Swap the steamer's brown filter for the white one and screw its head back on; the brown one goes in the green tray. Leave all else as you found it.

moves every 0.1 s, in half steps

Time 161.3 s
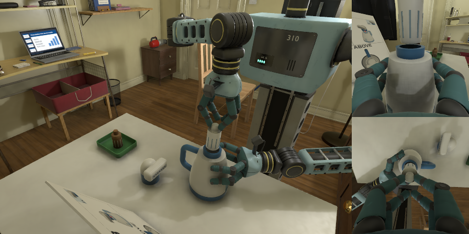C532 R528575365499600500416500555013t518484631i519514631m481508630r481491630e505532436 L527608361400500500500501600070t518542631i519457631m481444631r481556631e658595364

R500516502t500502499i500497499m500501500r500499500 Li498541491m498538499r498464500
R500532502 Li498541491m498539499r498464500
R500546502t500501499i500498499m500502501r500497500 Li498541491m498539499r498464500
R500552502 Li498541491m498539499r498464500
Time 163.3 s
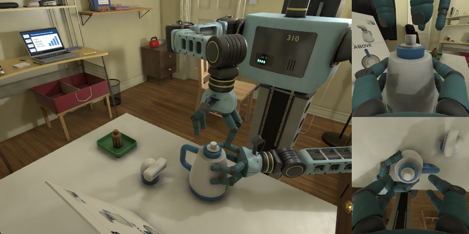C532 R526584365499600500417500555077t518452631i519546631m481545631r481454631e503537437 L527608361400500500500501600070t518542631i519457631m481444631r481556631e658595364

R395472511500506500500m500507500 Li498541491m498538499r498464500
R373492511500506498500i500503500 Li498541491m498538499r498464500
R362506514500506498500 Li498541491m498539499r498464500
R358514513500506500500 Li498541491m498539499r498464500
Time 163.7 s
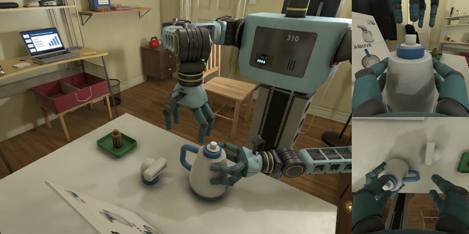C532 R506582366501600500418501558083t518450631i519550631m481550631r481450631e500536441 L527608361400500500500501600070t518542631i519457631m481444631r481556631e658595364

R364526514500506502500 Li498541491m498539499r498464500
R375544512500506502500 Li498541491m498538499r498464500
R398572509500506502500 Li498541491m498539499r498464500
R430602508 Li498541491m498539499r498464500
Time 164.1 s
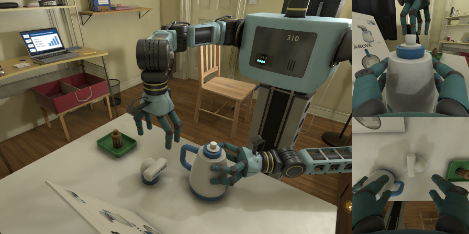C532 R487590367501600500420501561084t518450631i519550631m481550631r481450631e499538442 L527608361400500500500501600070t518542631i519457631m481444631r481556631e658595364

R457614506 Li498541491m498539499r498464500
R475608504 Li498541491m498539499r498464500
R486582502 Li498541491m498539499r498464500
R493548503 Li498541491m498539499r498464500
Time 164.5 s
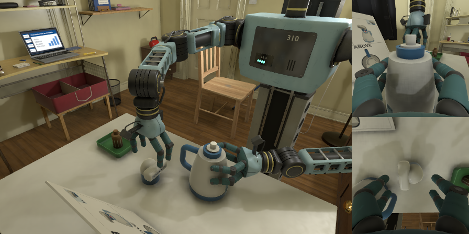C532 R483606367501600501421500561084t518450631i519550631m481550631r481450631e500545442 L527608361400500500500501600070t518542631i519457631m481444631r481556631e658595364

Li498541491m498539499r498464500
Li498541491m498539499r498464500
Li498541491m498539499r498464500
Li498541491m498539499r498464500
R500504500 Li498541491m498539499r498464500
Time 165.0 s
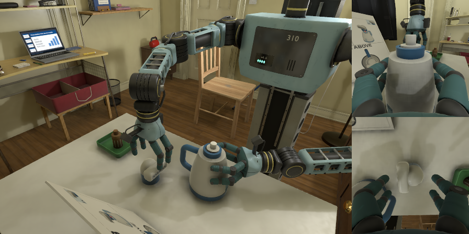C532 R482608367500600500421500561084t518450631i519550631m481550631r481450631e500547442 L527608361400500500500501600070t518542631i519457631m481444631r481556631e658595364

R500520500500496500500 Li498541491m498538499r498464500
R500540498500494500500t500505500i500495500m500495500r500506500 Li498541491m498539499r498464500
R500556500500494500500 Li498541491m498539499r498464500
R500562500t500505500i500495500m500495500 Li498541491m498539499r498464500
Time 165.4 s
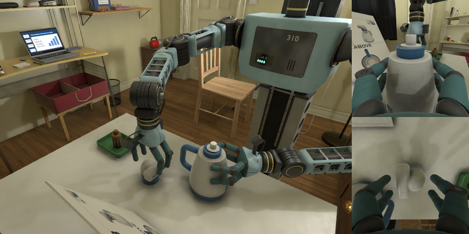C532 R482614367500600500419500559076t518454631i519547631m481546631r481454631e502549441 L527608361400500500500501600070t518542631i519457631m481444631r481556631e658595364

R500556502t500505500i500495500m500495500r500506500 Li498541491m498538499r498464500
R500544502t500505500i500495500m500495500r500506500 Li498541491m498538499r498464500
R502528502t500505500i500495500m500495500 Li498541491m498539499r498464500
Rt500505500i500495500m500495500r500505500 Li498541491m498539499r498464500
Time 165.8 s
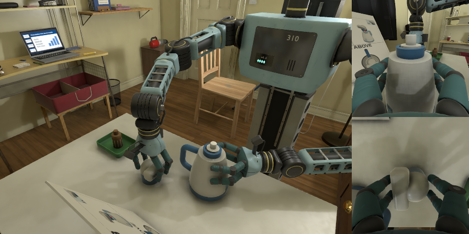C532 R482621367500600500419500559066t518460631i519542631m481541631r481460631e503552439 L527608361400500500500501600070t518542631i519457631m481444631r481556631e658595364

R500504502t500505500i500495500m500495500r500505500 Li498541491m498538499r498464500
Rt500505500i500499500m500495500r500501500 Li498541491m497538499r498464500
Ri500492500m500493500r500508500 Li498541491m497539499r498464500
Rt500514498i500477497m500477497r500523497 Li498541491m497539499r498464500
Rt500524495i500463491m500464491r500537491 Li498541491m497539499r498464500
Rt500526494i500460488m500460488r500540488 Li498541491m497538499r498464500
Li498541491m497538499r498464500
